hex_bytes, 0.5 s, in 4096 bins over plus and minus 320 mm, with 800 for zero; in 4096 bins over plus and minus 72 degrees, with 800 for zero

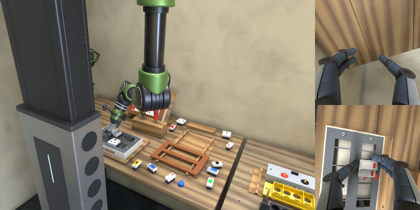R -210 604 1011, -30 90 30, 30 -21 93, 35, tips 0 -28 145, 12 17 144, -12 33 147. L -460 553 1409, 0 100 0, -81 0 -58, 52, tips 0 36 145, 12 -34 146, -12 -34 146. Base. Camera 676, 1 41 91, 100 -3 0

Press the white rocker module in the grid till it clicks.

8228A378F80B6747E89658007DB80080085E813800806800800800800800800800952800800800800800800800800800800800800
